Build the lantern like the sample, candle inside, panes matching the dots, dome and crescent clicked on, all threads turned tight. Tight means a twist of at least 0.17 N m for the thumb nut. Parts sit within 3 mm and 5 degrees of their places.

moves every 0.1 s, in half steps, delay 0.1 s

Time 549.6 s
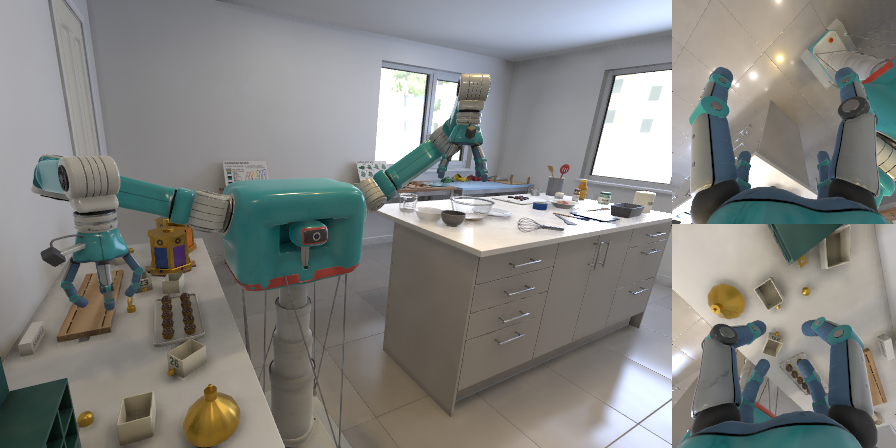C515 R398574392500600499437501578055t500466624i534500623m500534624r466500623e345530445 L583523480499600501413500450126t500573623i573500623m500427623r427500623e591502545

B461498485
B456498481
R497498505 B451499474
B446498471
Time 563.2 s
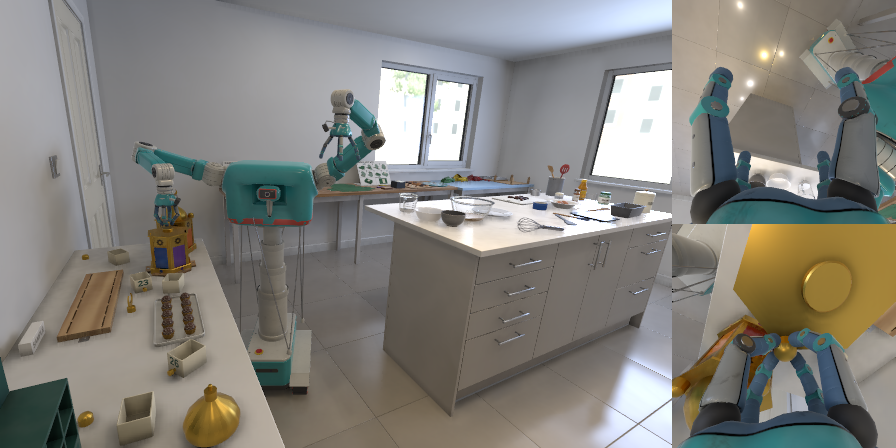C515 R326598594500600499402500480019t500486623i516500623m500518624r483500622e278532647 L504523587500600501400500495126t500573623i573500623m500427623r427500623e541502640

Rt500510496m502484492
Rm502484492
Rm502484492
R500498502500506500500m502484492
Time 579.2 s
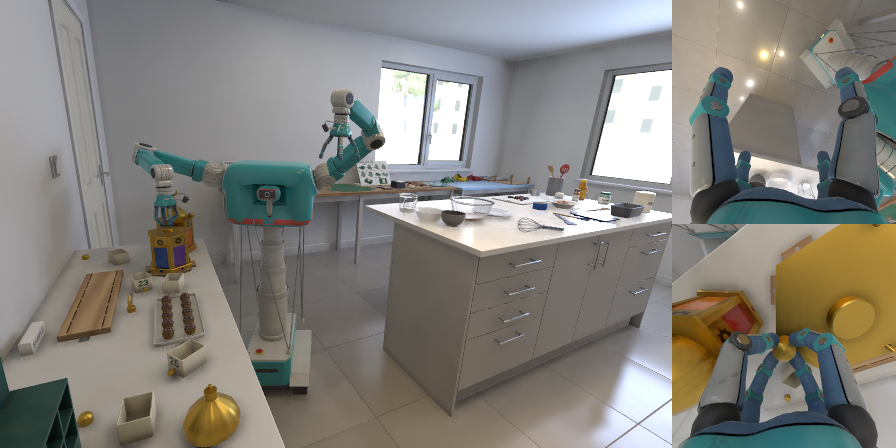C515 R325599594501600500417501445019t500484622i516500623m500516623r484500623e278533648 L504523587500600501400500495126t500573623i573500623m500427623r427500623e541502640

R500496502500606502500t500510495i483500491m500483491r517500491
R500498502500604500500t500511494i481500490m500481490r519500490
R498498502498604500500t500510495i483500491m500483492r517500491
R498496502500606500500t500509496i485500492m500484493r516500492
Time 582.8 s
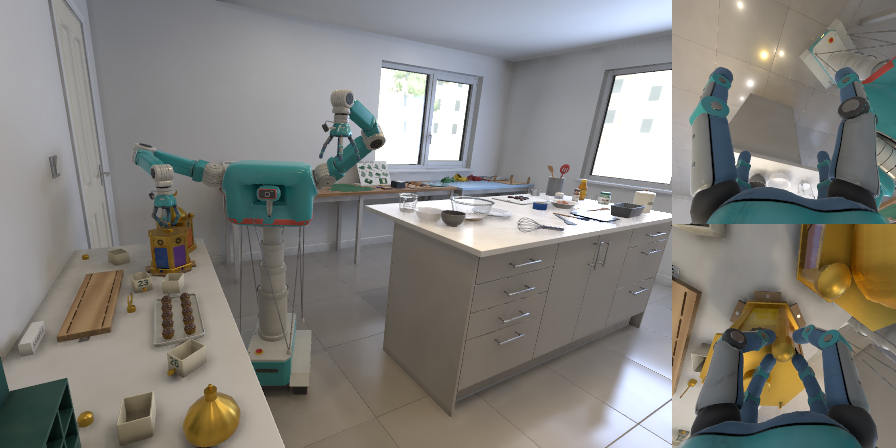C515 R325600594501600500589500546031t500478623i522500623m500522623r477500623e277534648 L504523587500600501400500495126t500573623i573500623m500427623r427500623e541502640

R500496500500394500500
R500496502500394500500i501500500
R500498502500396500500
R500498502498396500500e502494502
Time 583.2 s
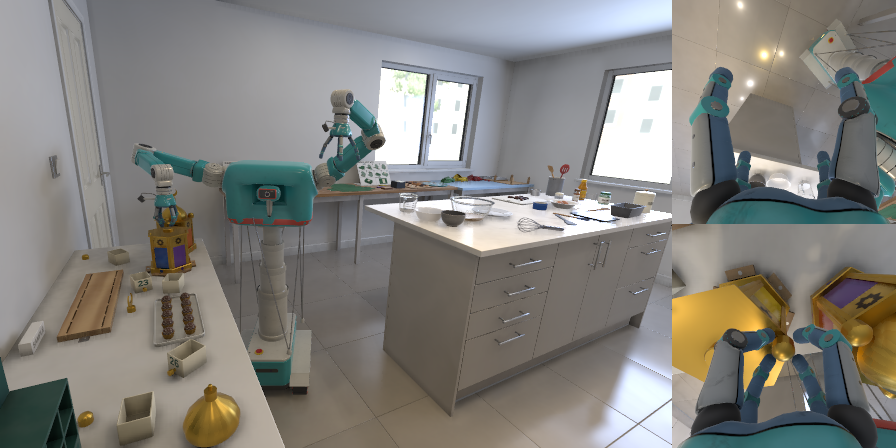C515 R325599594500600500529500596032t500477623i523500623m500523623r477500623e277534647 L504523587500600501400500495126t500573623i573500623m500427623r427500623e541502640

R500498500500394498500
R500496500500394498500
R498498502500394500500
R500498502500394500500
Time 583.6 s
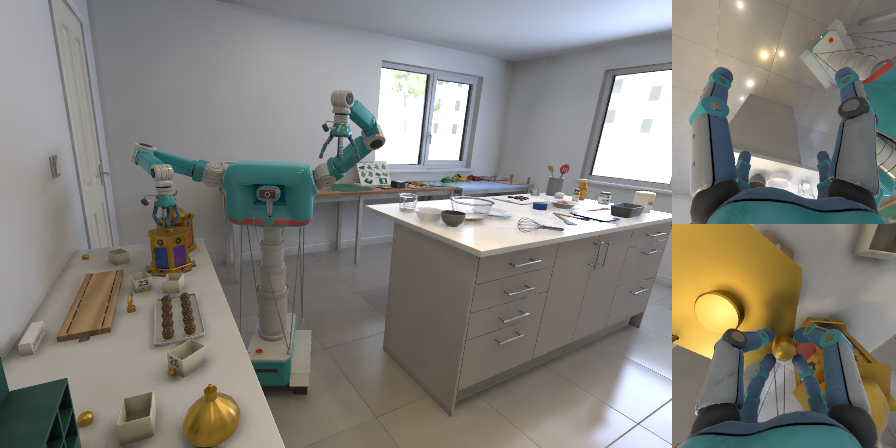C515 R325599594501600500452500587032t500477623i523500623m500523623r477500623e278534648 L504523587500600501400500495126t500573623i573500623m500427623r427500623e541502640

R500496502500396500500
R500496500500396500500
R500498502500394500500
R500498502500394500500
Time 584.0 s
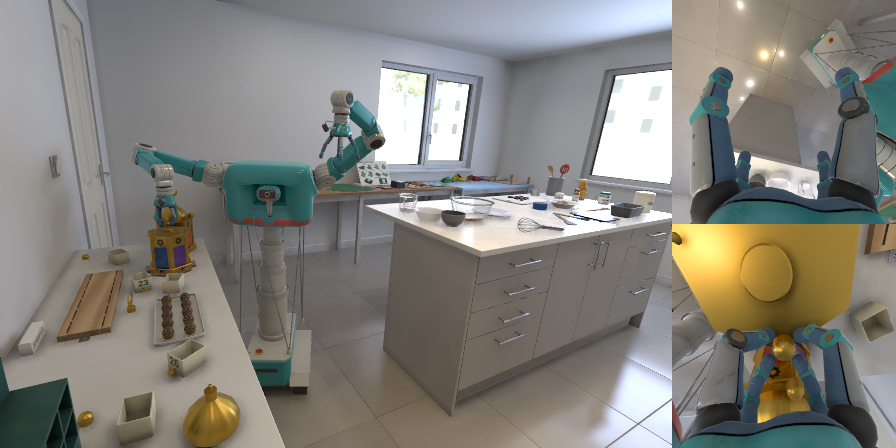C515 R325599594500600500404500527032t500477623i523500623m500523623r477500623e277534647 L504523587500600501400500495126t500573623i573500623m500427623r427500623e541502640

R500498500500394498500
R500498500500394498500
R500496502500394500500
R500496502500394500500
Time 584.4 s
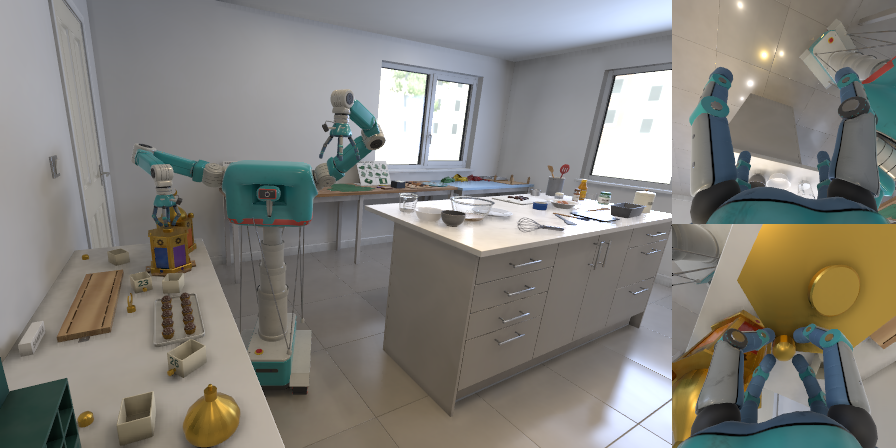C515 R325599594500600500414500449032t500477623i523500623m500523623r477500623e277534648 L504523587500600501400500495126t500573623i573500623m500427623r427500623e541502640

R500498502500394500500
R500498500500396500500e502492500
R500498500500394500500
R500496500500394498500
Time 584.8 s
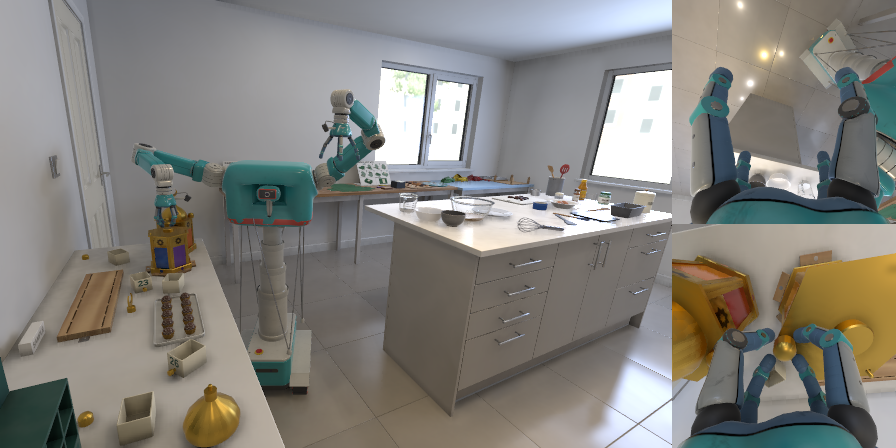C515 R325599593500600499477500403032t500477623i523500623m500523623r477500623e278533647 L504523587500600501400500495126t500573623i573500623m500427623r427500623e541502640

R498498502500394500500
R498498502500394500500
R500498502500402500500
R500496502500440500500
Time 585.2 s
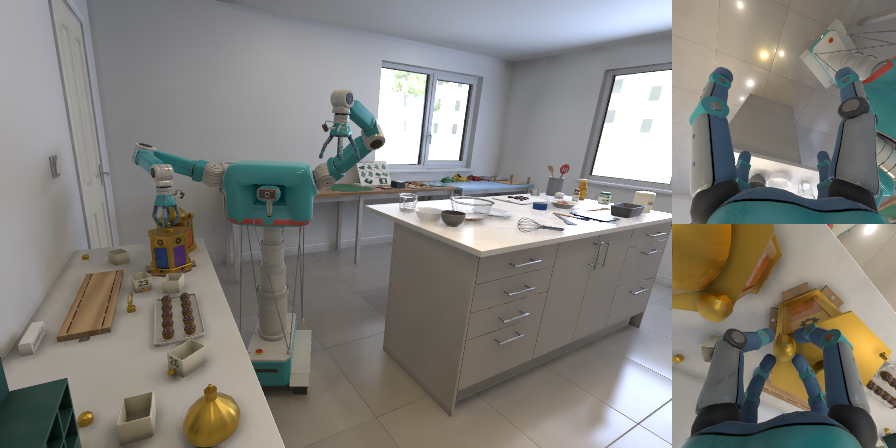C515 R325599594500600500552499414032t500477623i523500623m500523623r477500623e278534648 L504523587500600501400500495126t500573623i573500623m500427623r427500623e541502640

hold
R500498500500496500500
R500498500
hold
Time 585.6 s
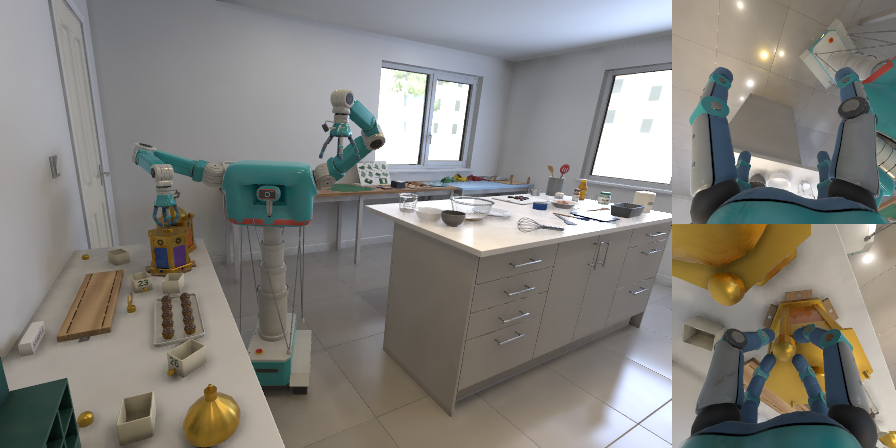C515 R325599594500600500560500420032t500477623i523500623m500523623r477500623e278534648 L504523587500600501400500495126t500573623i573500623m500427623r427500623e541502640

R500498502500502500500t500505500i497500500m500496500r505500500
R500498502500504500500i496500500m500495500
R500498502500504500500t500506500m500495500r505500500
R500498502500510500500t500506500i496500501m500495500r506500500
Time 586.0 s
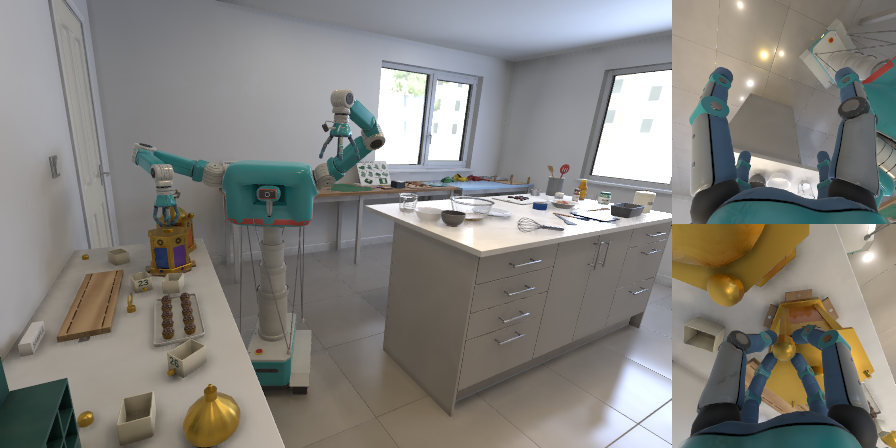C515 R325599594500600500558500419024t500482623i520500623m500519623r481500623e278534648 L504523587500600501400500495126t500573623i573500623m500427623r427500623e541502640

R500498500500518500500t500505500i496500500m500495500r506500500
R500498500500534500500t500500499i495500500m500500499r501500499
R500498502500552500500t500500499i497500500m500500499r500500499
R500498502500574500500t500509496i491500496m500490495r511500495
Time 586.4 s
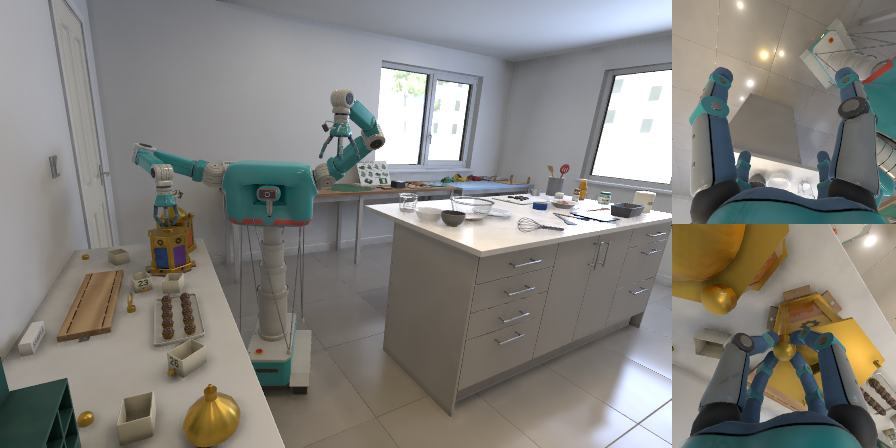C515 R325599594500600500535500406023t500483624i518500624m500519623r482500624e278534648 L504523587500600501400500495126t500573623i573500623m500427623r427500623e541502640

R500498500500594500500t500515493i484500491m500481491r520500490
R500498500500604500500i484500491
R500496500498606500500r518500491
R500496500498606500500t500513494
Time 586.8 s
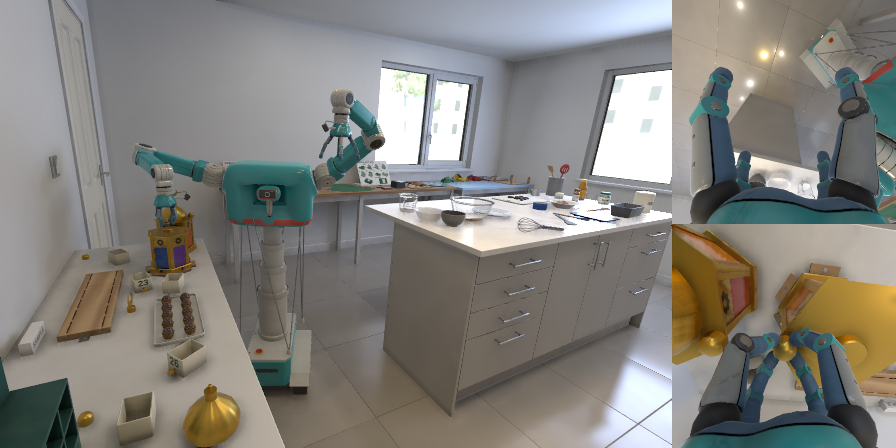C515 R325599594501600500462500407019t500485623i517500623m500517623r484500623e277534648 L504523587500600501400500495126t500573623i573500623m500427623r427500623e541502640

R500496500500606500500
R498496500500606500500
R498498500500606500500
R498498500500606500500t500514493i483500491m500482491r519500490
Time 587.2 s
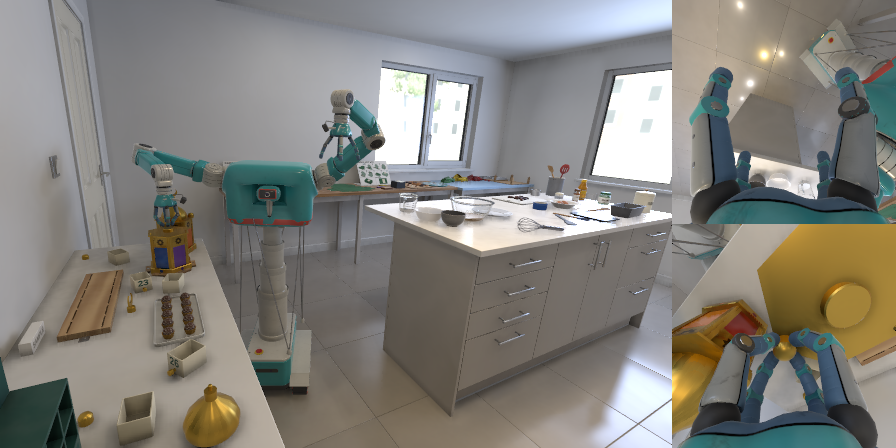C515 R325599594501600500407501463019t500485624i517500623m500517623r484500623e277534648 L504523587500600501400500495126t500573623i573500623m500427623r427500623e541502640

R498496500500606500500t500516492i481500490m500480490r521500489
R498498502500606502500t500517491i479500488m500478488r523500487
R498498502500606502500t500518490i478500487m500477487r524500486e502494500
R498498502500606500500
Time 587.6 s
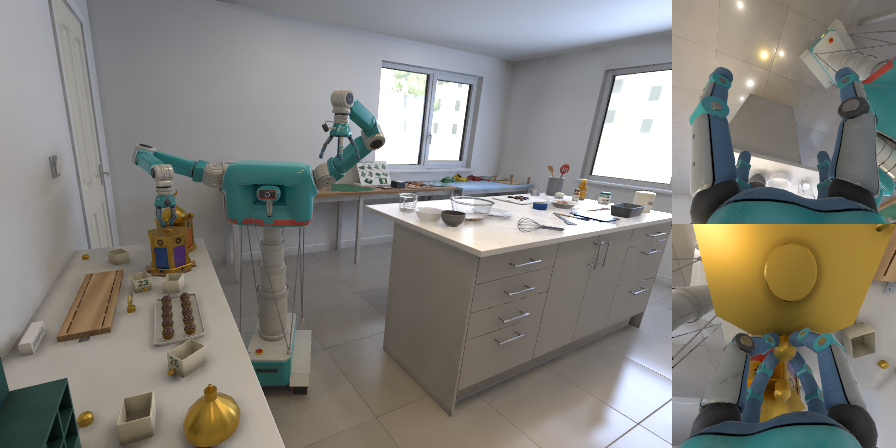C515 R325599594500600500409500541018t500485623i516500623m500517623r484500623e278534648 L504523587500600501400500495126t500573623i573500623m500427623r427500623e541502640

R498498502500606500500
R498498502500606500500t500513494i485500492m499483492r517500491
R498498502500606500500t500514492i482500490m499481490r519500489
R498498502500606502500t500516492i480500489m499479489r522500488
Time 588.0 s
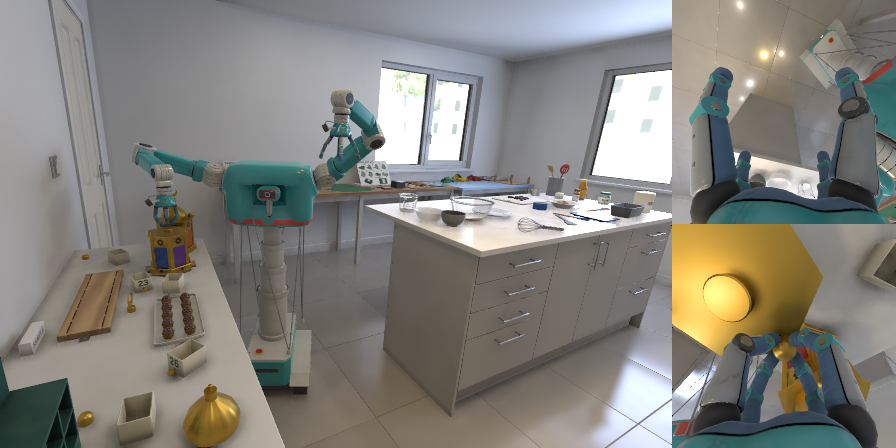C515 R325599593501600499466501594019t500485624i516500623m500517623r484500623e278534648 L504523587500600501400500495126t500573623i573500623m500427623r427500623e541502640

R500498502500606502500t500518490i478500487m499477487r524500486
R501498504500606500500m499477487
R501498504500606500500t500515492i481500490m499480490r521500489
R501498504502606500500t500514493i483500491m499482491r518500490
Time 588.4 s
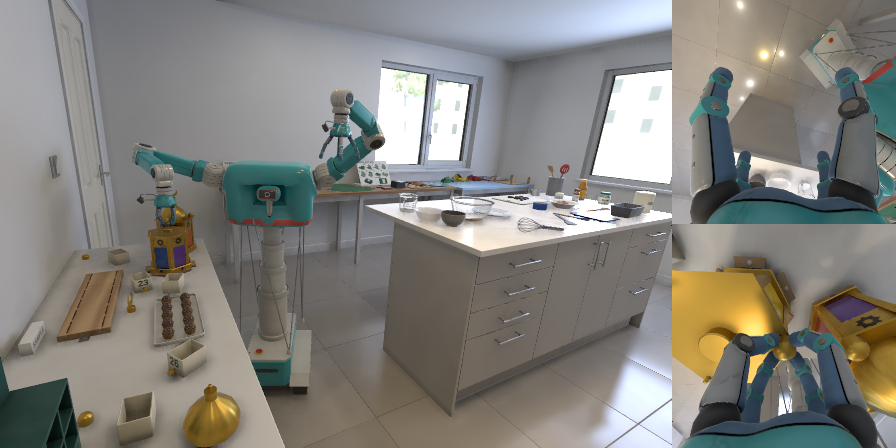C515 R325599593500600499544501590018t500485624i516500623m500517623r484500623e278534648 L504523587500600501400500495126t500573623i573500623m500427623r427500623e541502640

R501498504500606500500t500515492i481500490m499480490r521500489
R501498504500604500500t500517491i479500488m499478488r523500487
R501498504500604500500t500518490i478500487m499477487r524500486
R501498504502606500500m499477487
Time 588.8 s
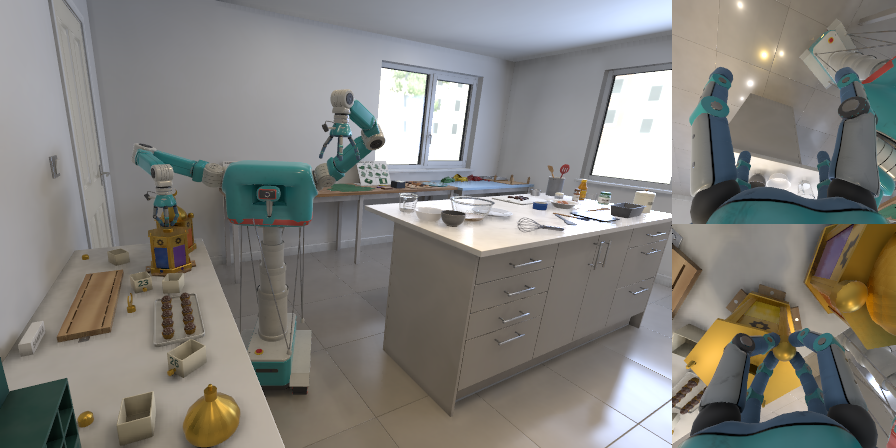C515 R325600593500600499595500531018t500485623i516500623m500517623r484500623e277534648 L504523587500600501400500495126t500573623i573500623m500427623r427500623e541502640

R503498504500606500500m499477487e502494498
R502498502500606500500
R502498502500598500500
R500498502500562500500t500515492i481500489m499480489r521500488
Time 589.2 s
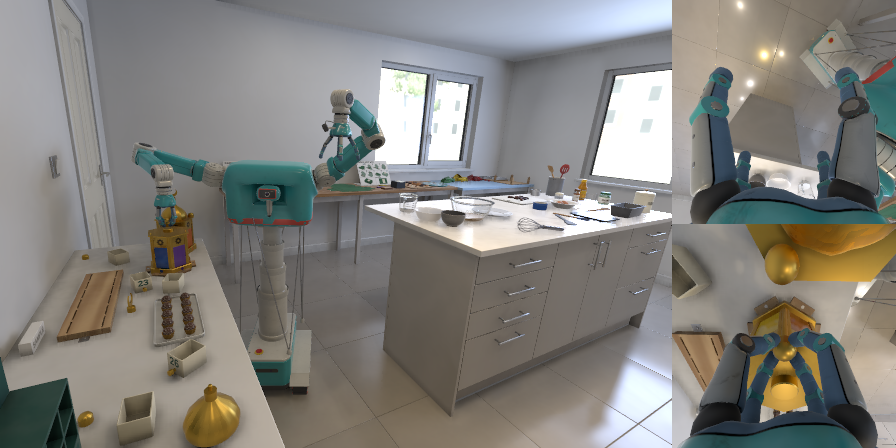C515 R325600594500600499589500455018t500485623i516500623m500517623r484500623e278533647 L504523587500600501400500495126t500573623i573500623m500427623r427500623e541502640

Rt500517491i479500488m499478488r523500487
Rt500515492i481500489m499480489r521500488
Rt500513494i485500492m499483492r518500491
Rt500510495i488500494m499487494r513500493
Rt500503498i496500498m500495498r505500498
R502498502500496500500t500499500i501500500m500501500r499500500
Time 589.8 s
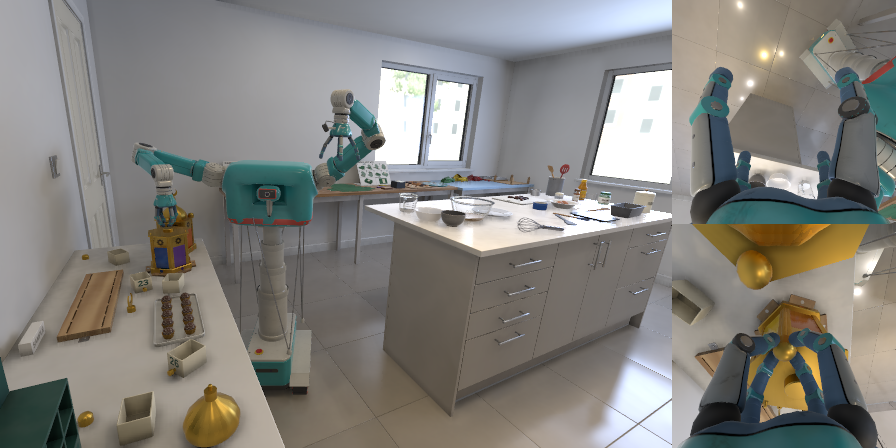C515 R325600594500600499585500447019t500485624i517500623m500517623r484500623e278533648 L504523587500600501400500495126t500573623i573500623m500427623r427500623e541502640

R500498502500490500500t500498500i502500500m500502500r498500500
R500498502500482500500t500497500i503500500m500503500r497500500
R500498500500466500500t500496500i504500500m500504500r497500500
R500498500500448500500t500494500i505500500m500505500r495500500
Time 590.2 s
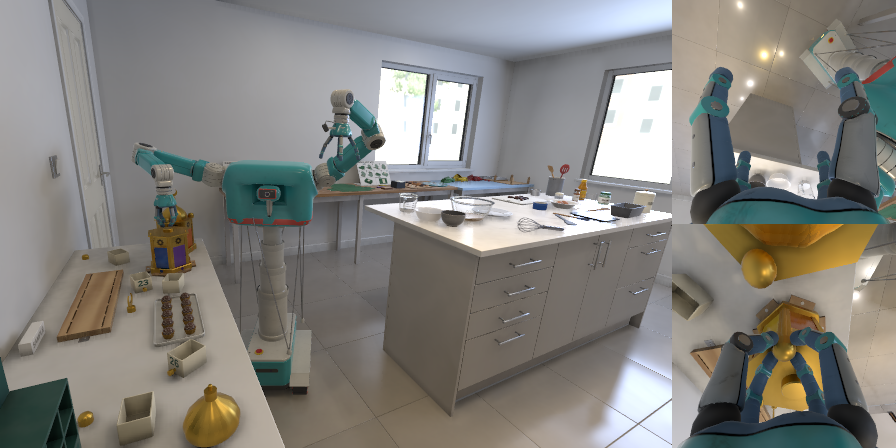C515 R325600594500600499590500457025t500481624i519500623m500520623r481500624e278533648 L504523587500600501400500495126t500573623i573500623m500427623r427500623e541502640

R500498500500426500500i503500500m500503500
R500496502500406500500t500498499i502500500r497500499
R500496502500396500500
R500498502500394500500
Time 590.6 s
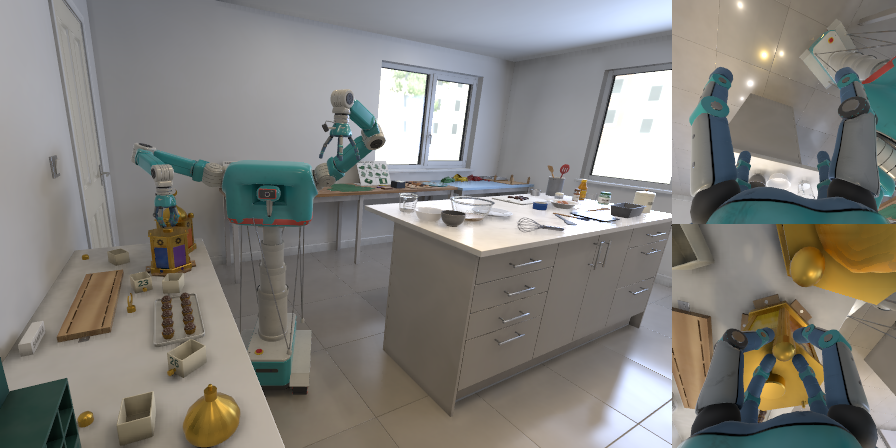C515 R325599594500600499599500516033t500477623i523500623m500523624r477500623e278534648 L504523587500600501400500495126t500573623i573500623m500427623r427500623e541502640

R500498500500394500500
R500498500500394500500
R500496502500394500500
R500496502500396500500
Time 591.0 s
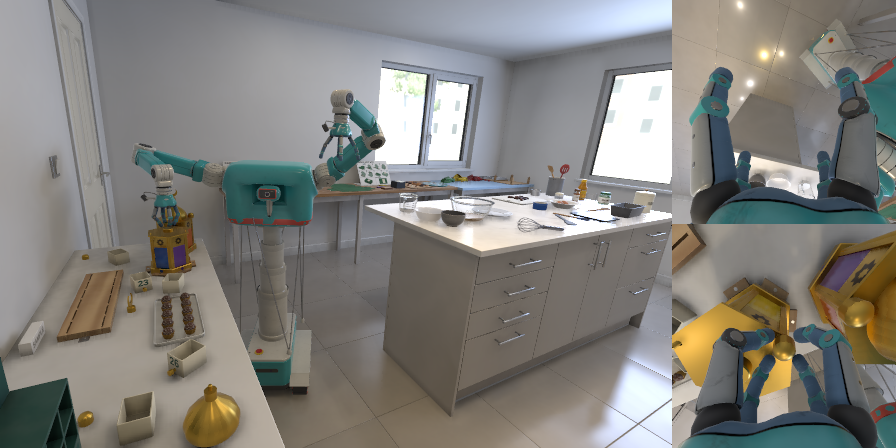C515 R325600594500600499557500582033t500477623i523500623m500523624r476500623e277534647 L504523587500600501400500495126t500573623i573500623m500427623r427500623e541502640

R498498502500396500500
R500498500500394500500
R500498500500394500500e502494500
R500498502500394500500
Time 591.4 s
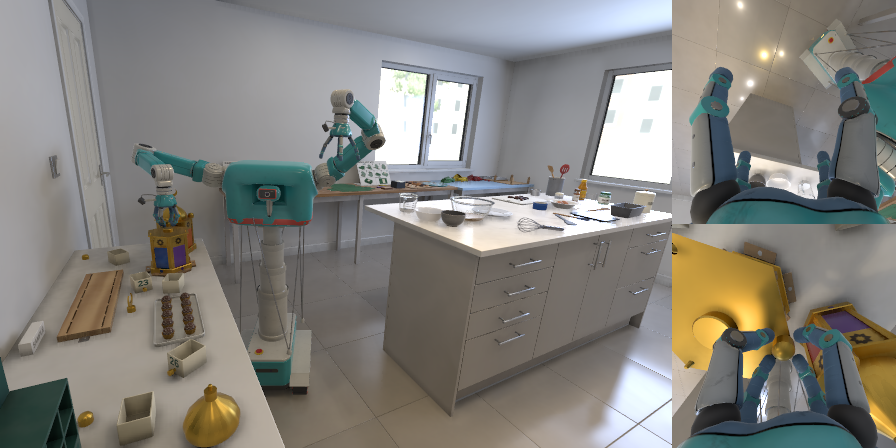C515 R325600594500600500481500598033t500477623i523500623m500523624r476500623e278534647 L504523587500600501400500495126t500573623i573500623m500427623r427500623e541502640

R500496502500394498500
R498498502500394500500
R498496500500394500500
R500496502500394500500
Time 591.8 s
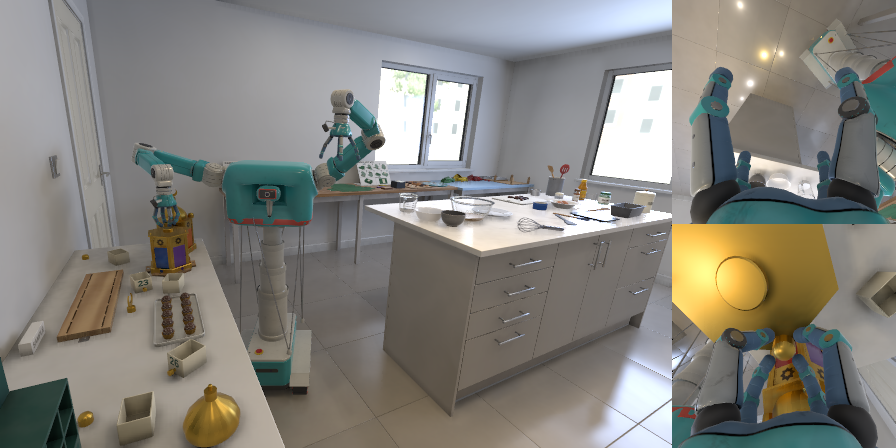C515 R325599594500600499422501563033t500477623i523500623m500523624r476500623e278533648 L504523587500600501400500495126t500573623i573500623m500427623r427500623e541502640

R500498502500394500500
R500498502500396500500
R500498500500396500500
R500498500500394500500
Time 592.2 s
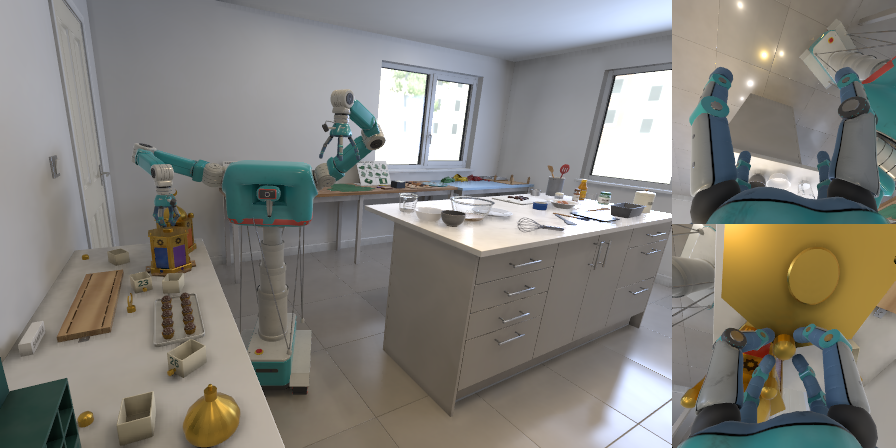C515 R325599594500600499402500478033t500477623i523500623m500523624r476500623e277534648 L504523587500600501400500495126t500573623i573500623m500427623r427500623e541502640

R500496500500394500500
R500496502500394500500
R500498502500394500500
R500498502500394500500
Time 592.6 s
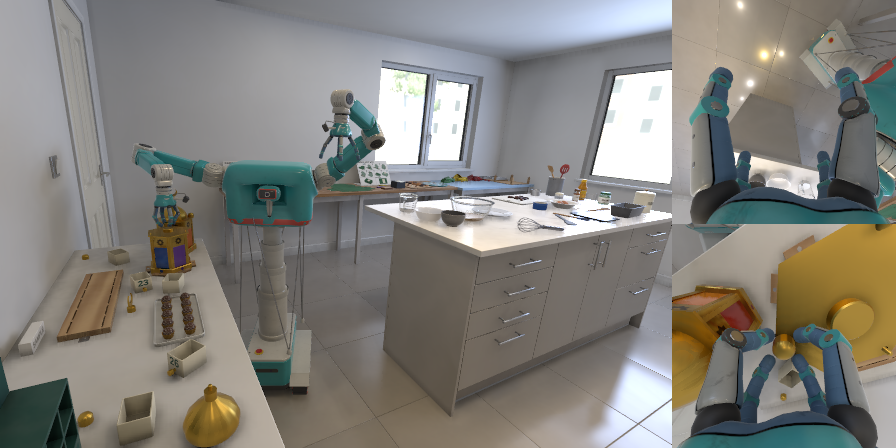C515 R325599594500600499448500414033t500477623i523500623m500523624r476500623e277534648 L504523587500600501400500495126t500573623i573500623m500427623r427500623e541502640

R500498502500394500500
R500498502500394500500e502494500
R500496500500394500500
R500496500500402500500
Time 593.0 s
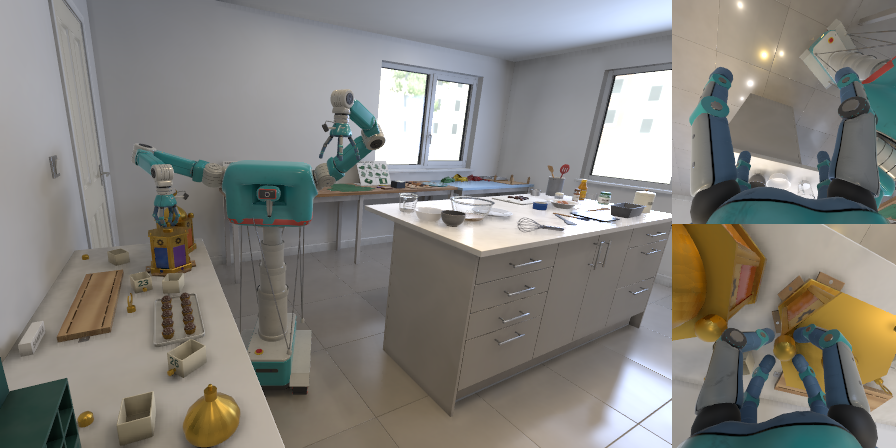C515 R325599594500600499526499403033t500477623i523500623m500523624r476500623e278533648 L504523587500600501400500495126t500573623i573500623m500427623r427500623e541502640

R500498502502440500500
R500498502500480500500
hold
R500498502500500500500
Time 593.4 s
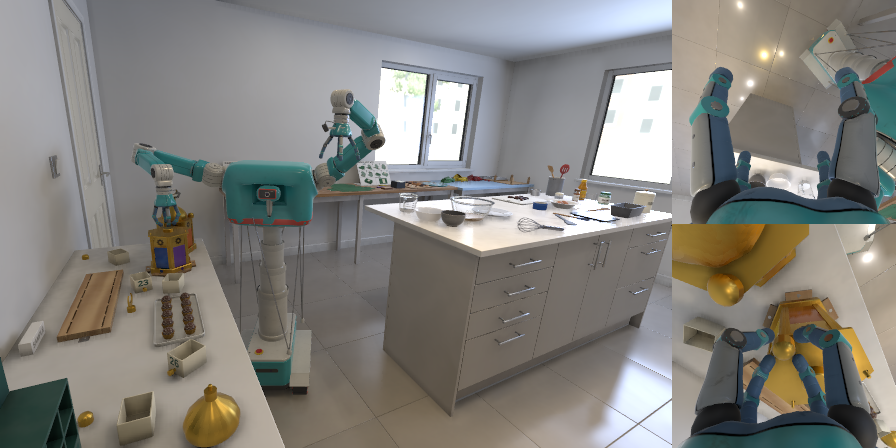C515 R325599594500600499559499419033t500477623i523500623m500523624r476500623e277534648 L504523587500600501400500495126t500573623i573500623m500427623r427500623e541502640

R498498500t500504500i496500500m500495500r504500500
R498498500500502500500i495500500m500494500
R500498500500504500500t500504500i495500500m500494500r504500500
R500496502500510500500t500504500i495500500m500494499r505500500
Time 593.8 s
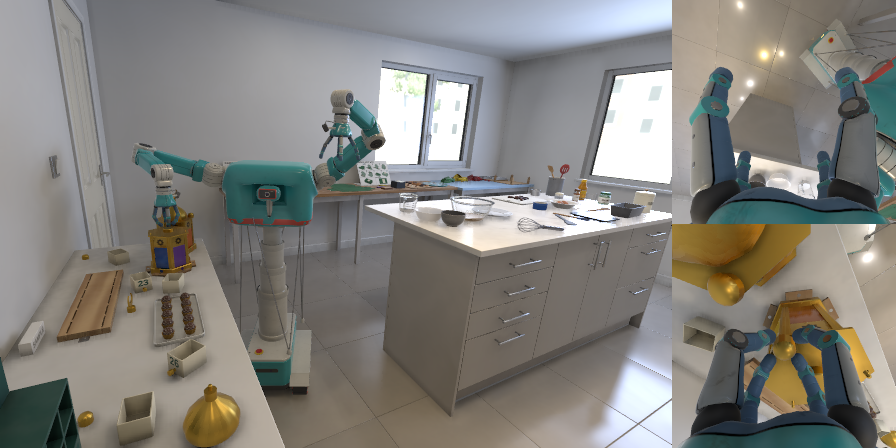C515 R325599594500600500558499419026t500480623i520500623m500519624r479500623e277534648 L504523587500600501400500495126t500573623i573500623m500427623r427500623e541502640

R500496502500518500500t500504500i495500500m500494499
R498498502500534500500t500504500i494500499m500499499r505500500
R498498500500552500500t500501500i498500499m500498499r501500500
R500498500500574500500t500510495i483500491m500482491r515500492
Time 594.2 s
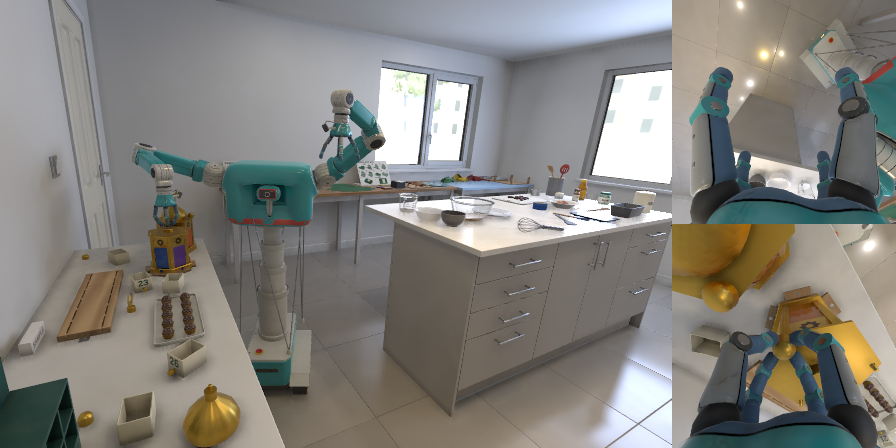C515 R325599594501600500541500409022t500483624i517500624m500518624r482500624e277534648 L504523587500600501400500495126t500573623i573500623m500427623r427500623e541502640

R500498500500592500500t500520487i470500479m500468479r528500481
R500498500500600500500t500527481i462500469m500461469r536500471
R500496500500602500500
R498496500500602502500i464500471m500463470r534500473
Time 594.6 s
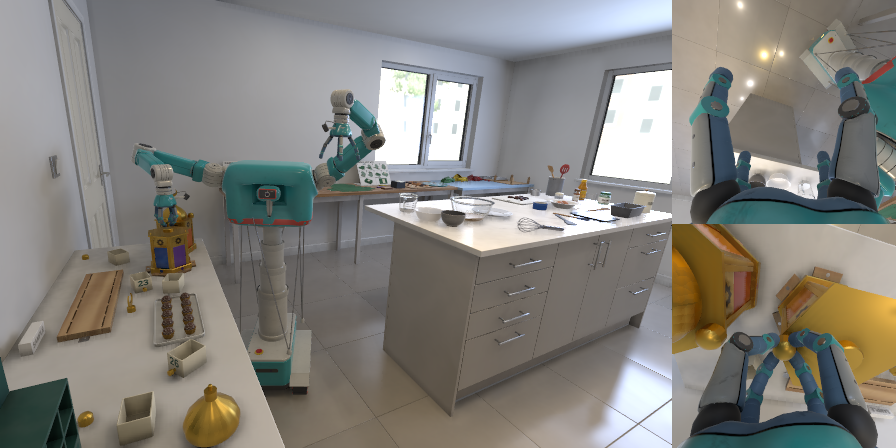C515 R325600594501600500473500404017t500485622i516500623m500515623r485500622e277534648 L504523587500600501400500495126t500573623i573500623m500427623r427500623e541502640

R498496500500602502500t500525482
R500496502500602500500
R500496502498602500500
R500496502500602500500t500523484i466500474m500465473r532500476
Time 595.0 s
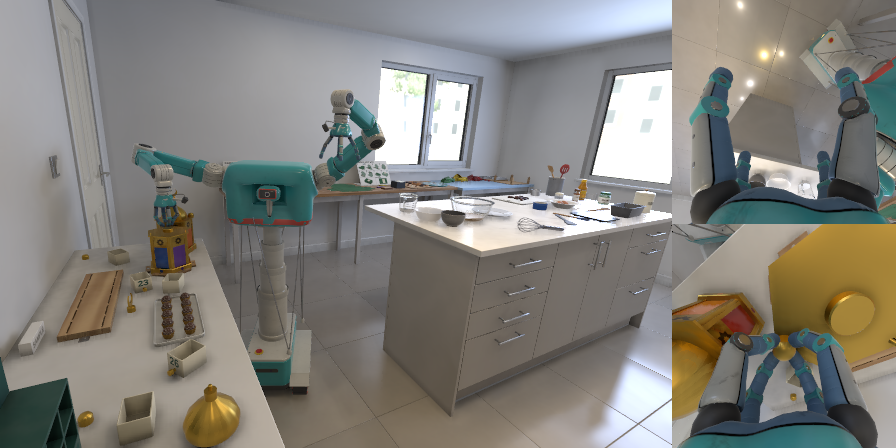C515 R325600594501600500414500450017t500485622i516500623m500516623r485500622e277534648 L504523587500600501400500495126t500573623i573500623m500427623r427500623e541502640

R500496502500602500500t500518489i473500482m500472481r525500484
R500496502500602500500
R500496502500602500500e502494500
R500496502500602500500i472500482
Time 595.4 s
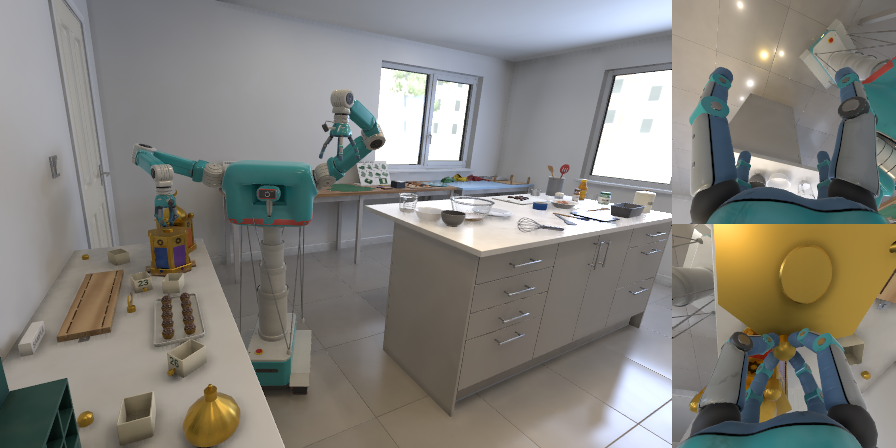C515 R325600594500600499403501524018t500484622i516500623m500516623r484500622e277534648 L504523587500600501400500495126t500573623i573500623m500427623r427500623e541502640

R500496502500602500500
R500496502500602500500
R500496502500602500500
R500496502500602500500
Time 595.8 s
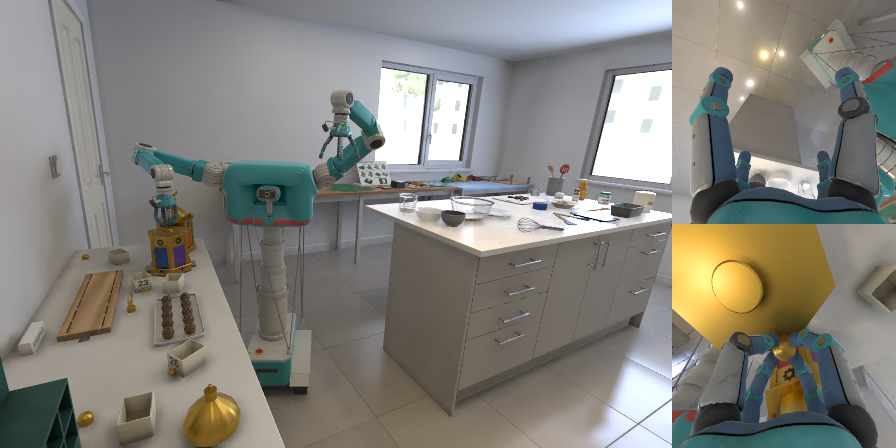C515 R325600594500600500448501585018t500484622i516500623m500516623r484500622e277534648 L504523587500600501400500495126t500573623i573500623m500427623r427500623e541502640

R500496502500602500500
R500496502500602500500
R500496502500602500500
R500496502500602500500
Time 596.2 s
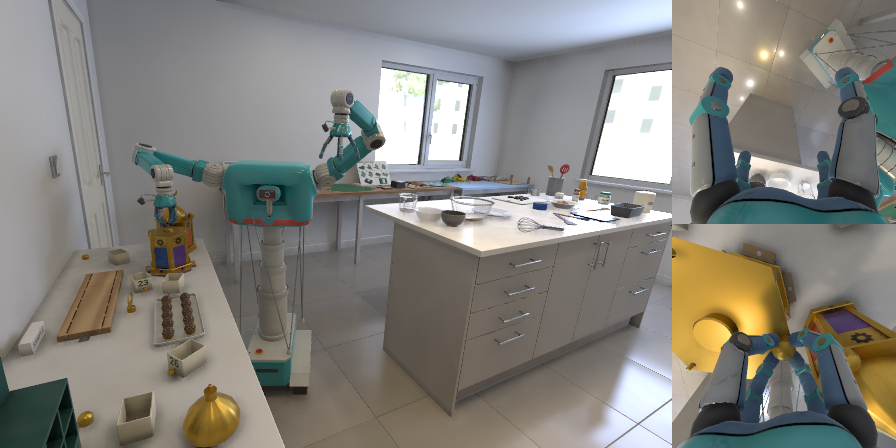C515 R325600594500600500522500598018t500484622i516500623m500516623r484500622e277534648 L504523587500600501400500495126t500573623i573500623m500427623r427500623e541502640

R500496502500598500500
R500496502500584500500t500520488i471500480m500470479r527500482
R500496502500566500500t500522485i468500476m500467475r530500478
R500496502500546500500t500524483i465500472m500464471r533500474
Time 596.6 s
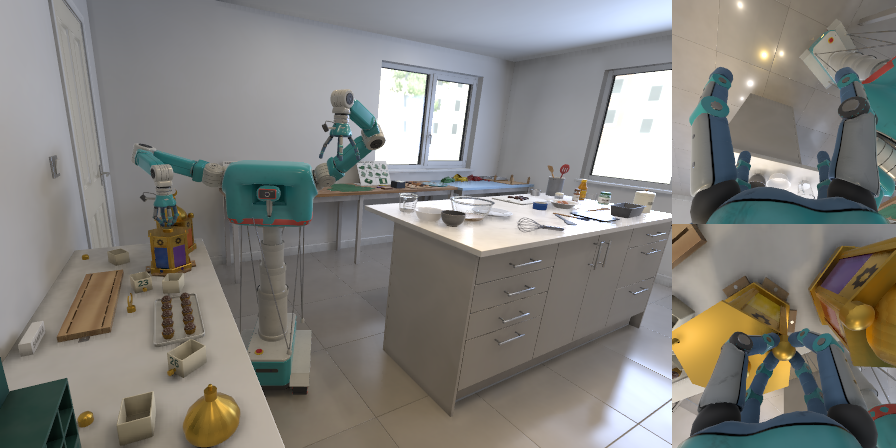C515 R325600594501600500574500567018t500484622i516500623m500516623r484500622e277534648 L504523587500600501400500495126t500573623i573500623m500427623r427500623e541502640

R500496502500528500500t500519488i471500480m501470479r527500482
R500496502500520500500
R500496502500520500500t500522486i468500477m501467475r530500478
R500496502500520500500t500524484i465500473m501464472r533500475
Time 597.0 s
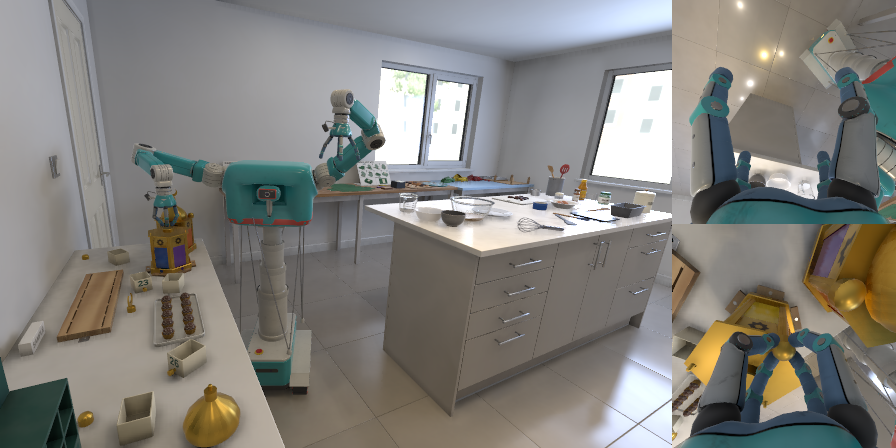C515 R325600594501600500590499544018t500484622i516500623m500516623r484500622e277534648 L504523587500600501400500495126t500573623i573500623m500427623r427500623e541502640

R500496502498522500500t500525483i464500471m501463470r534500473
R500496502498536500500
R500496502500548500500
R500496502500542500500
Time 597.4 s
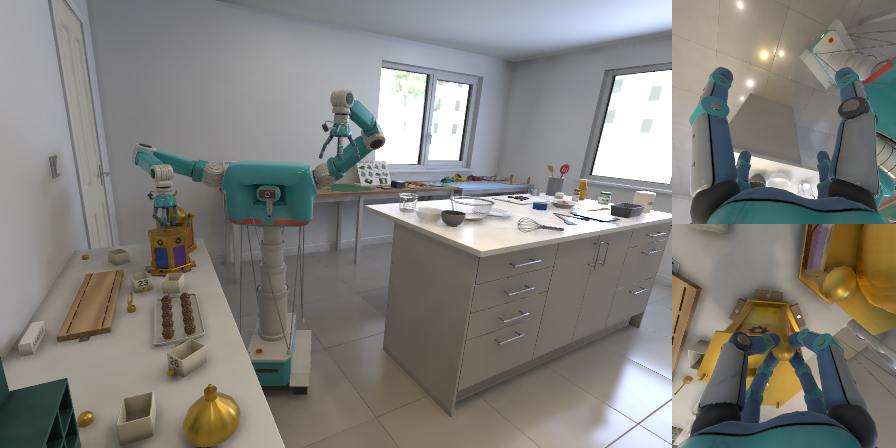C515 R325600594501600499598499522017t500485622i515500623m500515623r484500622e277534648 L504523587500600501400500495126t500573623i573500623m500427623r427500623e541502640

R500496502500528502500e504490497
R500496502500522502500
R500496502500520500500
R498496500500520500500
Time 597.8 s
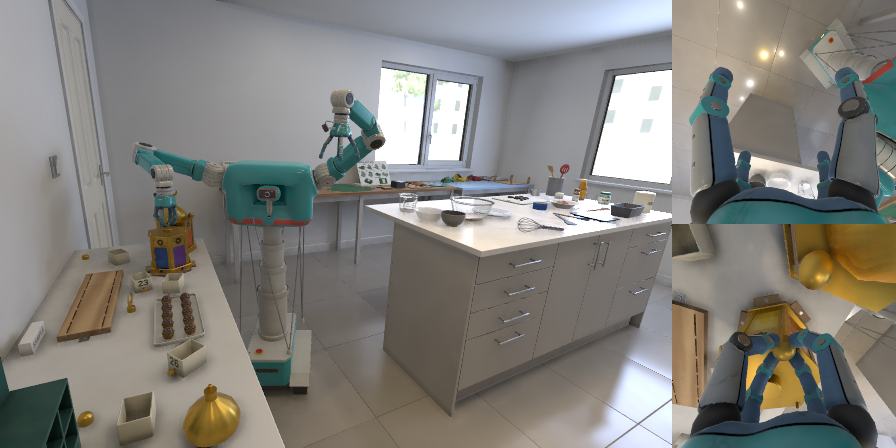C515 R325600594500600500600500502017t500485622i515500623m500515623r485500622e278533647 L504523587500600501400500495126t500573623i573500623m500427623r427500623e541502640

R498496500500520500500
R500496500498520500500
R500496500498522500500
R500498502500496500500
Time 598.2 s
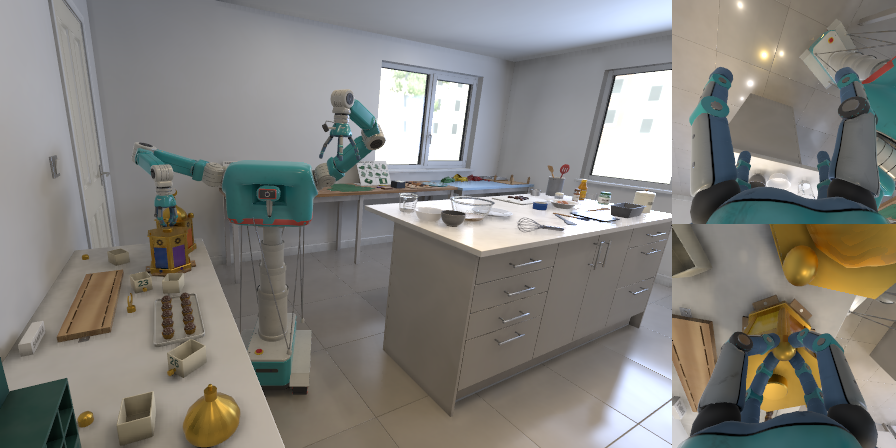C515 R325600594501600499599499486017t500485622i515500623m500516623r485500622e278533648 L504523587500600501400500495126t500573623i573500623m500427623r427500623e541502640

hold
hold
hold
hold
R498498500500510500500t500523485i467501475m501465473r532501476
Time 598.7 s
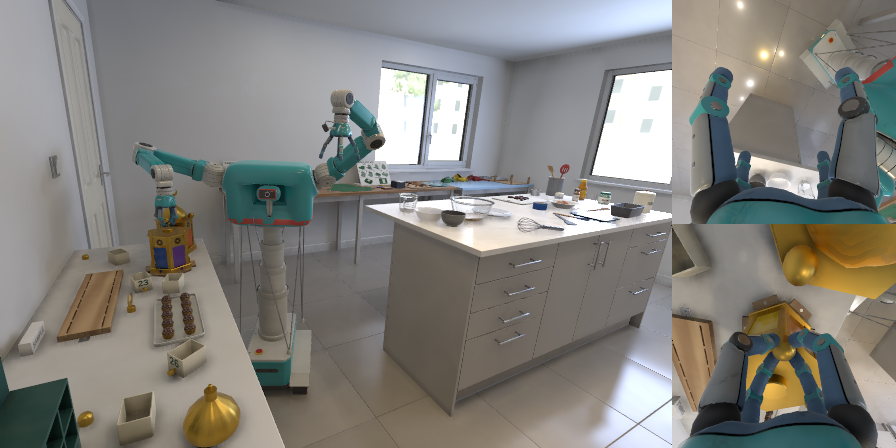C515 R325600594501600500599499490017t500485622i515500623m500515623r485500622e278533648 L504523587500600501400500495126t500573623i573500623m500427623r427500623e541502640

R498498500500520500500t500518490i473501483m501471481r525501484
R500498502500524500500t500519488i471501481m501470479r527501482
R500498502500522500500t500522486i468501477m501467475r530501478
R498498500500514500500t500524484i465501473m501464471r533501475
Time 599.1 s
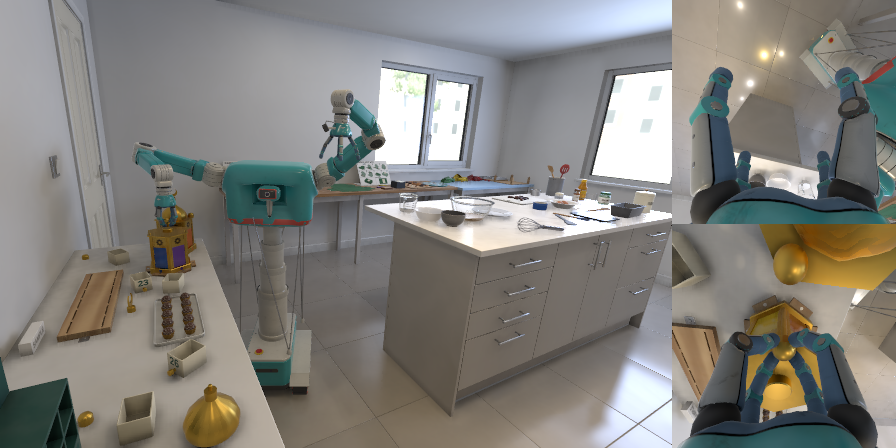C515 R325600594501600500597499477018t500484622i516500623m500516623r484500622e278533648 L504523587500600501400500495126t500573623i573500623m500427623r427500623e541502640

Rt500525483i464501471m501463469r534501473
Rm501463469r534501473
Ri464501471m501463469r534501473
Rt500520488i471501480m501470479r528501481
R498496500t500507497i489500495m500488495r510500495
Rt500499500i501500500m500501500r499500500
R498496500t500498500i502500500m500502500r498500500
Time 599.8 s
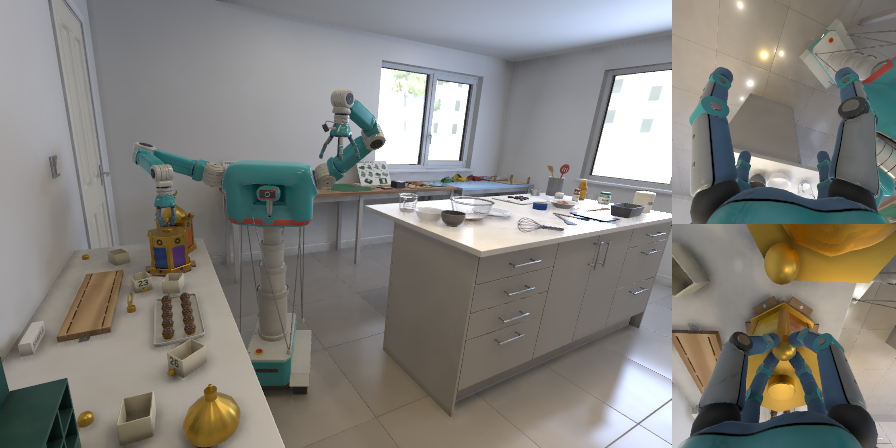C515 R325600594501600500596499474020t500484623i517500623m500517624r483500622e278533648 L504523587500600501400500495126t500573623i573500623m500427623r427500623e541502640

R498494500t500497500i502500500m500502500r497500500
R500484502500502500500t500496499i503500499m500503499r497500499
R500470502t500492500i509500499m500509499r492500500
R500450502i509500500r492500501
